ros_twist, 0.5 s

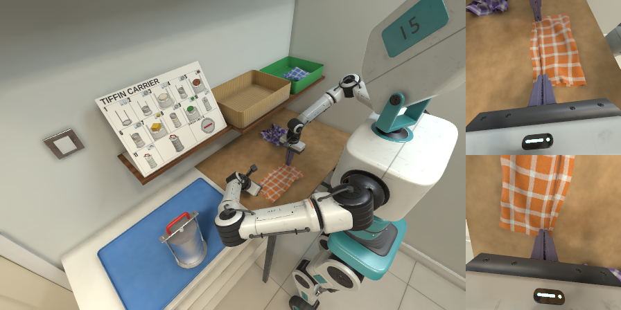R 444 -157 15, 0 1 -100, 100 1 0, 2. L 450 92 20, 0 -64 -76, -100 0 0, 2. Base. Camera 30 641 900, 54 -49 -69, -70 -71 -5

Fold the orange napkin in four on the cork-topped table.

right_twist: {linear: {x: 0.018, y: 0.000, z: 0.000}, angular: {x: 0.00, y: 0.00, z: 0.00}}
right_gripper: {position: 0.031}
left_twist: {linear: {x: 0.019, y: 0.000, z: 0.000}, angular: {x: -0.01, y: 0.00, z: 0.00}}
left_gripper: {position: 0.032}
cmd_vel: {linear: {x: 0.000, y: 0.000}, angular: {z: 0.000}}
